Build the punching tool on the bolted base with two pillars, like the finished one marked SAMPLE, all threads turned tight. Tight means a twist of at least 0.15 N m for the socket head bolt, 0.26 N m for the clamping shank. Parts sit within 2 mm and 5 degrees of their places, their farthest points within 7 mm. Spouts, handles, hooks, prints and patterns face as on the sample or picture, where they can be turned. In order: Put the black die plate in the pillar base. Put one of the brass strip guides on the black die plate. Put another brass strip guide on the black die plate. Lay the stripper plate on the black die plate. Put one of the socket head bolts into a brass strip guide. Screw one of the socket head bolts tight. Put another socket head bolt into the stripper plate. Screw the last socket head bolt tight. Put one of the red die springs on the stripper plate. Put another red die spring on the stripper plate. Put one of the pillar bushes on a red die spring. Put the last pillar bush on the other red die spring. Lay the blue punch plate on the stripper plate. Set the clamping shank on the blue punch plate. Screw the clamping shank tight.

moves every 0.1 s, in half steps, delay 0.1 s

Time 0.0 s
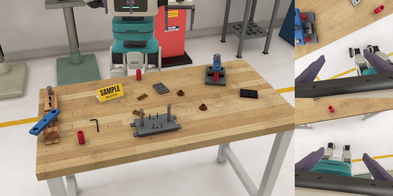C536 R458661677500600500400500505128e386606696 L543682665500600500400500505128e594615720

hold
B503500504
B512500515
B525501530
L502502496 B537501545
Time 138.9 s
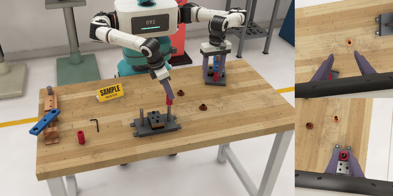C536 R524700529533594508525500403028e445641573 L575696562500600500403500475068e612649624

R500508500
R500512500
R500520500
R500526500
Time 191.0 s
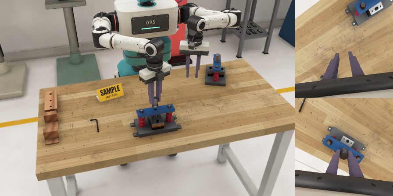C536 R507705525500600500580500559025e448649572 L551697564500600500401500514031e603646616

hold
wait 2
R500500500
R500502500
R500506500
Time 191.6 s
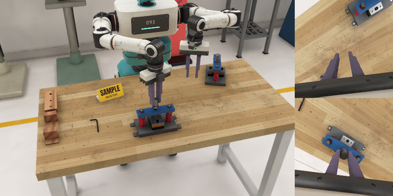C536 R507706525500600500580500560025e449649572 L551697564500600500401500514031e603646616

R500508500
R500508500
R500506500
R500504500
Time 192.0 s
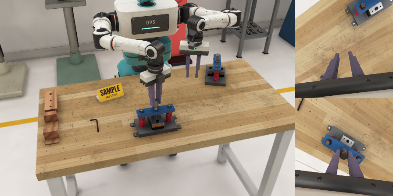C536 R507708525500600500580500560025e449650571 L551697564500600500401500514031e603646616

hold
hold
R500502500500542500490
R500502500500582500500
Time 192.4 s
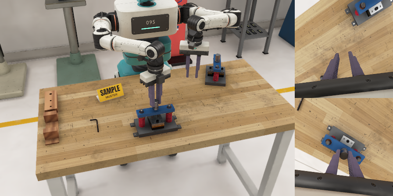C536 R507708525500600500582500557025e449650571 L551697564500600500401500514031e603646616

R500502500500598500500
R500502500500600500500
R500502500500600500500
R500502500500598500500
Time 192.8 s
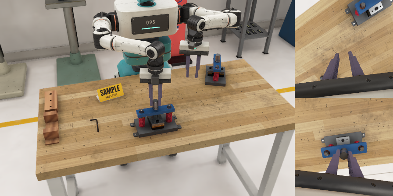C536 R507708525500600500599500487025e449650571 L551697564500600500401500514031e603646616

R500502500500598500500
R500500500500600500500
R500500500500600500500
R500500500500600500500e497492502
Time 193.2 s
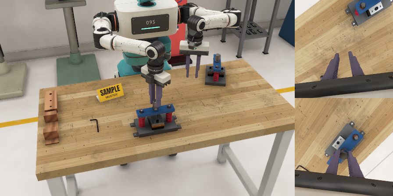C536 R507708525500600500565500424025e449650572 L551697564500600500401500514031e603646616

R500500500500600500500
R500500500500600500500
R500500500500600500500
R500500500500592500510
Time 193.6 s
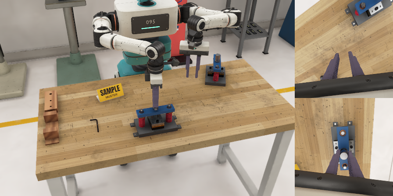C536 R507708525499600500495500400025e449649572 L551697564500600500401500514031e603646616

R500500500500558500508
hold
hold
R500500500500500500500
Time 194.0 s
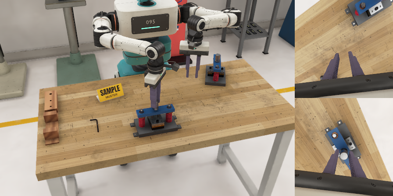C536 R507708525499600500461500408033e449648572 L551697564500600500401500514031e603646616

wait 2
R500500500500452500500
R500500500500406500500
R500500500500390500500
R500500500500390500500
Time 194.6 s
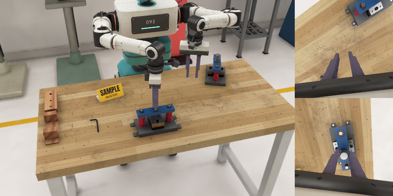C536 R507708525500600500504500400033e449649572 L551697564500600500401500514031e603646616

R500500500500388500500
R500500500500388500500
R500500500500388500500
R500500500500388500500
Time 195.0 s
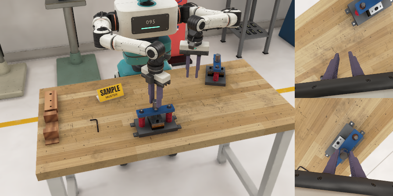C536 R507708525500600500577500436033e449649572 L551697564500600500401500514031e603646616

R500500500500388500500
R498500501500390500500
R498500501500390500500
R500500500500388500500
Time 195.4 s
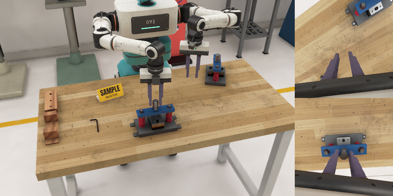C536 R507708525500600500599500514033e449650571 L551697564500600500401500514031e603646616

R502500499500388500500
R500500500500388500500
R500498500500388500500
R500498500500388500500
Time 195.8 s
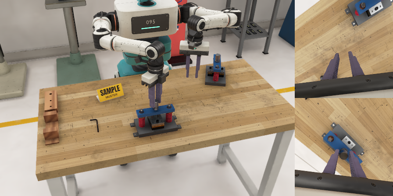C536 R507708525500600500555500583033e449650571 L551697564500600500401500514031e603646616

R500500500500388500500
R500500500500388500500
R500500500500390500500
R500500500500390500500
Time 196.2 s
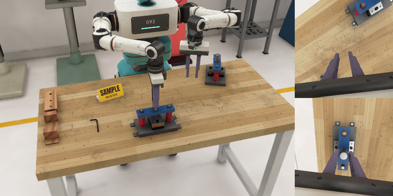C536 R507708525500600500475500597033e448651571 L551697564500600500401500514031e603646616

R500500500500388500500
R500500500500388500500
R500500500500388500500
R500500500500388500500
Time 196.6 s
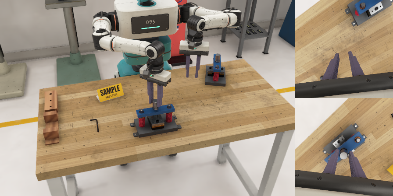C536 R507708525500600500417500555033e448651571 L551697564500600500401500514031e603646616

R500500500500390500500
R500500500500390500500
R500500500500388500500
R500500500500396500500
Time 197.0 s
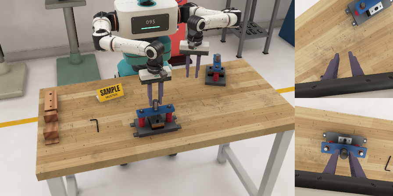C536 R507708525501600500406501466033e448651571 L551697564500600500401500514031e603646616

R500500500498434501500
hold
R500500500500496500500
R500500500500500500467
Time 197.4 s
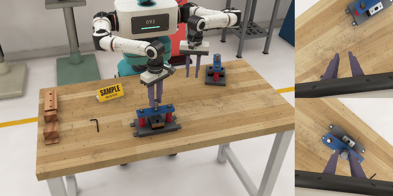C536 R507708525500600500427500432033e448652571 L551697564500600500401500514031e603646616

hold
hold
hold
hold
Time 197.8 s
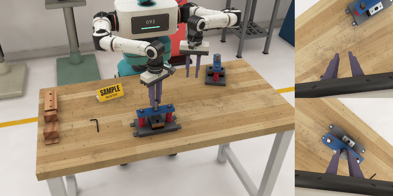C536 R507708525500600500427500432025e448652571 L551697564500600500401500514031e603646616

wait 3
R500500500500546500500
R500500500500594500500
R500500500502610499500
R500500500502610499500
